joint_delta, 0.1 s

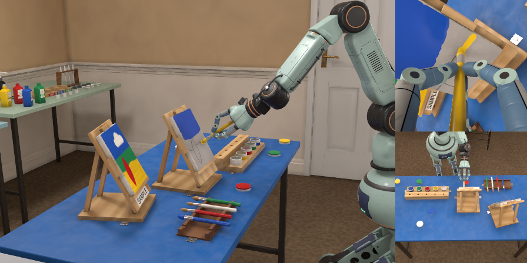R joints -16 10 120 -111 30 -50, 557 52 189, 78 -23 -58, -57 14 -81, 5, tips 0 -12 146, 10 5 145, -8 4 145. Torso joints 177. Base. Camera 427 1634 608, 12 -96 -25, -99 -12 -1

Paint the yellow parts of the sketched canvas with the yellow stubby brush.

R466520467554520461507t500522486i478483481m519484484 B500500500
